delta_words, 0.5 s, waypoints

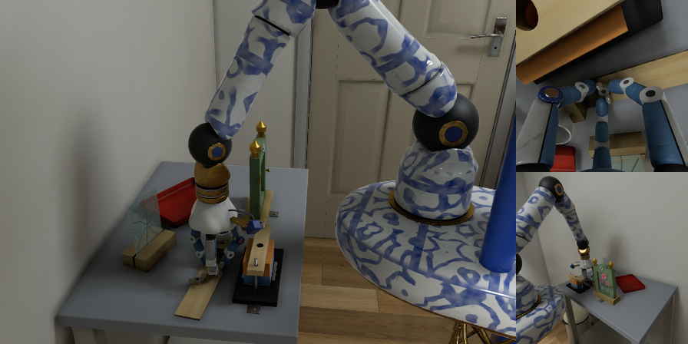R -83 588 760, 0 100 0, -90 0 -45, 20, tips 0 -18 146, 16 9 146, -16 9 146. Base. Camera 608, 0 46 89, 100 0 0

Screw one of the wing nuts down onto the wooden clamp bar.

R down 1 tipaway 0 close 20t500503498i494496498m506496498 B500500500
